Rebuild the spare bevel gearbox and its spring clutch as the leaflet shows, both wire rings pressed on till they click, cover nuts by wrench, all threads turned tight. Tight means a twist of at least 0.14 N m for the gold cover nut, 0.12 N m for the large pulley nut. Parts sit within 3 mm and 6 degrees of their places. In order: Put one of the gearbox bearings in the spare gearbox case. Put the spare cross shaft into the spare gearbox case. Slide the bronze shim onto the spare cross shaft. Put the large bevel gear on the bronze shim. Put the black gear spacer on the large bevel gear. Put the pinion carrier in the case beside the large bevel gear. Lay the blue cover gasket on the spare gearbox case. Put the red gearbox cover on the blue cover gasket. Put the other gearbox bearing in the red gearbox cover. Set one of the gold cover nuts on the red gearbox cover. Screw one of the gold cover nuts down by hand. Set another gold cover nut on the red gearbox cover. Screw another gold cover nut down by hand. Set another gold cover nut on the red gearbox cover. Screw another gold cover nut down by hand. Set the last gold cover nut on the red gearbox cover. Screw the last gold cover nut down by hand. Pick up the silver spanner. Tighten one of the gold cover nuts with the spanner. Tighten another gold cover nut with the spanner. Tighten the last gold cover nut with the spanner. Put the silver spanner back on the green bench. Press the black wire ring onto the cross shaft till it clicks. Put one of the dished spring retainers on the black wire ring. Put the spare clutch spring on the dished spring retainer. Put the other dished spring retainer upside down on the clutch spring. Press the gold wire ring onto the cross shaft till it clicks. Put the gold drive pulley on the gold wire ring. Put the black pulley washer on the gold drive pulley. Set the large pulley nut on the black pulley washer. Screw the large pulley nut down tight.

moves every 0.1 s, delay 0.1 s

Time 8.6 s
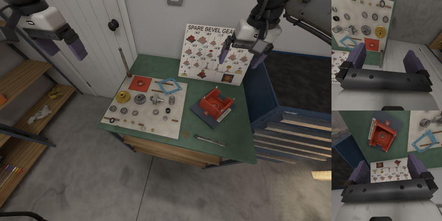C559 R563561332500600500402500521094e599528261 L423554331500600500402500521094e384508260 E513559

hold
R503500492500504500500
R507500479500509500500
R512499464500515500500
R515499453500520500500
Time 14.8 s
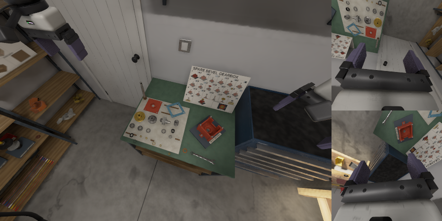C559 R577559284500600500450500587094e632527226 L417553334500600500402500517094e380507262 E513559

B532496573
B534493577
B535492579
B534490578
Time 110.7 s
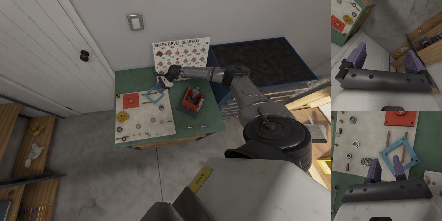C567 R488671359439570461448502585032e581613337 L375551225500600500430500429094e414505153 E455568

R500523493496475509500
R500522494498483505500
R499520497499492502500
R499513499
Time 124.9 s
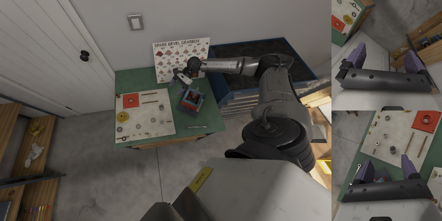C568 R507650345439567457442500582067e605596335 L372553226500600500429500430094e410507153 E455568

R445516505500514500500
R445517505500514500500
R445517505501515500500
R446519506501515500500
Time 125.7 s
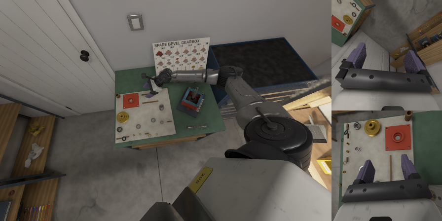C567 R463663350427567483478501598067e571614338 L375551225500600500430500429094e414505153 E455568

R447521506501514500500
R448522505500514499500
R449522505500514499500
R456522504501513500500
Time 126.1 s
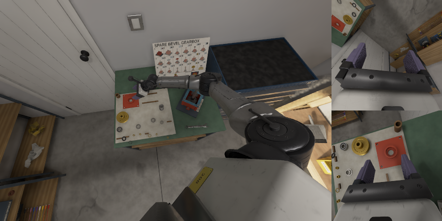C568 R439673352426567498499501600067e547621332 L372553226500600500429500430094e410507153 E455568

R465522504501510500500
R480522503501506500500
R492521502501503499500
R500516501
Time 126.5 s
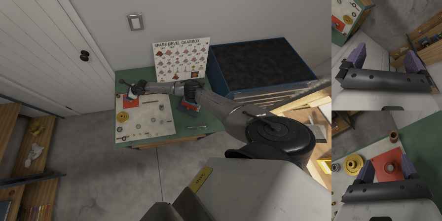C567 R428680353425566507509500600067e536623327 L374551225500600500430500429094e413505153 E455568

hold
hold
hold
hold
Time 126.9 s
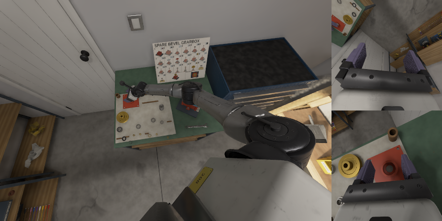C567 R428682353426567508510500600067e535623326 L375551225500600500430500429094e413505153 E455568

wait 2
R500509500
R500518500
R500521499
R500518500
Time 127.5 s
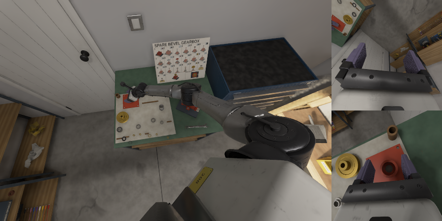C568 R427689354426567508511500599067e531627322 L372553226500600500429500430094e410507153 E455568

R500516501
R500514500
R500508499
hold
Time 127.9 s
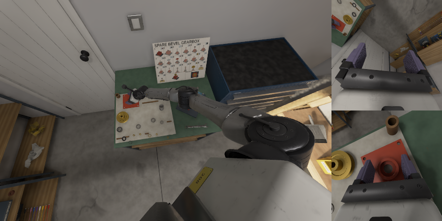C567 R428693353426567507510500600067e530627320 L375551225500600500430500429094e414505153 E455568

hold
R500500501500500500481
R500500500
hold
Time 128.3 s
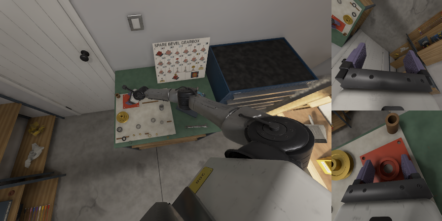C567 R428694353426567507510500600067e530627320 L375551225500600500430500429094e414505153 E455568

hold
hold
hold
hold
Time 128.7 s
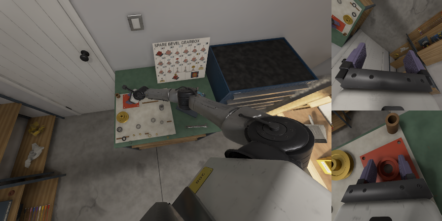C567 R428693353426567507510500600054e530627320 L375551225500600500430500429094e414505153 E455568

R500500500500500500492
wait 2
R500487500
R500473501
R498456503
R498446503
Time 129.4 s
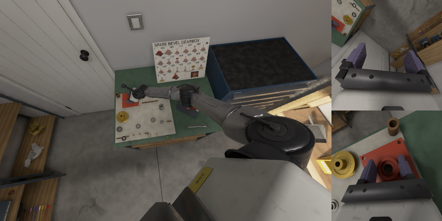C568 R427687354427568508511500599054e532625325 L372552226500600500429500430094e410507154 E455568

R498441501
R499441501
R498441501e512479519
R498440501e509477518
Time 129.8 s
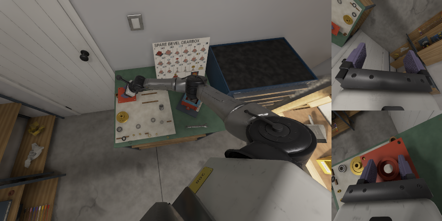C568 R427664353427568508511500599054e539618333 L372553226500600500429500430094e410507153 E455568

R499442502e508479515
R499445502e505479513
R499455501e503482511
R498465501
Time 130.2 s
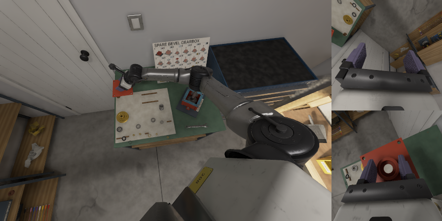C568 R427644354427568508511500599054e542609338 L372553226500600500429500430094e410507153 E455568

R499480501
hold
hold
hold
hold
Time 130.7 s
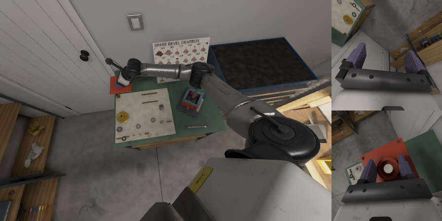C568 R427640354426567508511500599054e542608339 L372552226500600500429500430094e410507153 E455568

hold
R499496501
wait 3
B500500499
B497502489
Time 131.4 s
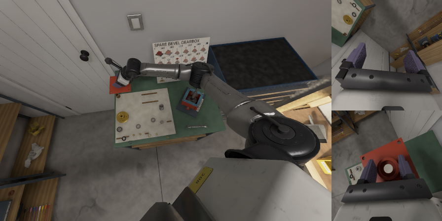C568 R427639354426567508511500599054e542607339 L372552226500600500429500430094e410507154 E455568

B493506472
B488509454
B484510444
B484510443
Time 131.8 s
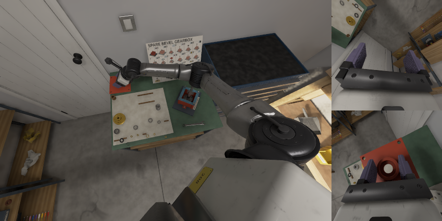C568 R433639356427567511515500599054e551607335 L373552230500600500426500433094e407507158 E455568

B486508451
B491505468
hold
hold
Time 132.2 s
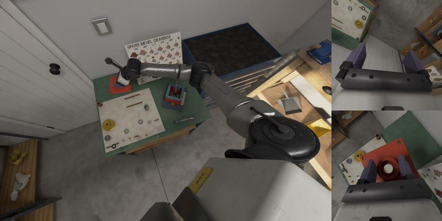C568 R428638352427567508511500599054e542606338 L373551224500600500429500430094e410505152 E455568

hold
hold
hold
hold
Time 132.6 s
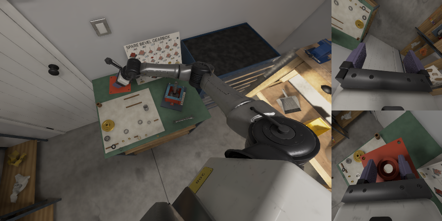C568 R428640350426567508511500599054e543608335 L373553221500600500429500430094e411507149 E455568

R514497501500495500500
R529496502500489500500
R545496505500484500500
R552495505500480501500
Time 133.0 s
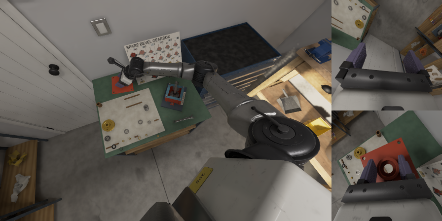C568 R433637352426567500500500600054e551604341 L372551223500600500430500429094e411505151 E455568

R556495504500479501500
R557496504500479500500
R558496504501478500500
R558496504500478500500
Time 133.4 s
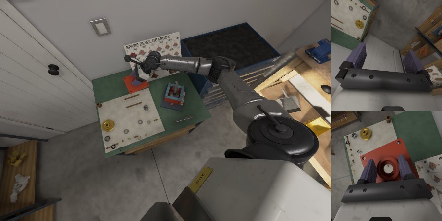C568 R459638351429567478471500596054e572604339 L373553221500600500429500430094e411507149 E455568

R558497504500478500500
R558497505500478500500
R559498505500478501500
R559498505500478501500
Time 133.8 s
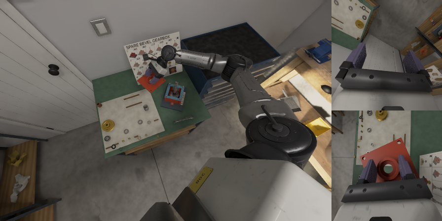C568 R483638352439567458443500582054e586601338 L373553221500600500429500430094e411507149 E455568

R559499505500478500500
R558499505500479500500
R553501505500481500500
R545504504499484500500
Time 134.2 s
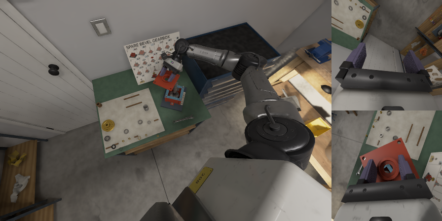C568 R506638354454567442421499561054e596597336 L373553221500600500429500430094e411507149 E455568

R528510503499490500500
R513514502500495500500
R505511500
hold
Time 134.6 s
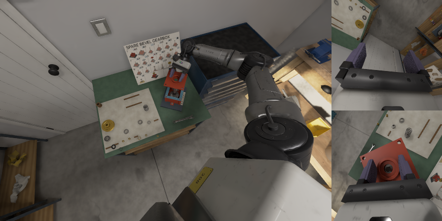C568 R516643355462567436414500551054e598597335 L373553221500600500429500430094e412507149 E455568

hold
R500498502
hold
hold
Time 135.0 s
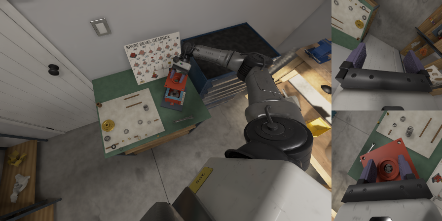C568 R517643355462567436414500551054e598597335 L373553221500600500429500430094e412507149 E455568

hold
R501505501
R501514501499499501500
R501522501
R500524501
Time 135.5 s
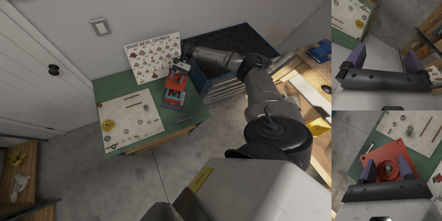C568 R517648355462566435413499550054e596600335 L373553221500600500429500430094e412507149 E455568

R500526502
R500527501
R501528500
R500527501
